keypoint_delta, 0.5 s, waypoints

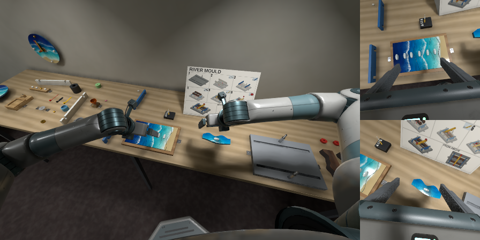R 167 554 444, -4 87 50, 100 0 8, 125. L -177 560 406, 11 87 48, 97 0 -22, 124. Base. Camera 699, 0 76 65, 100 0 0

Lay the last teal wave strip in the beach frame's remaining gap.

R500500500 L459503473504500499496501501 B500500500
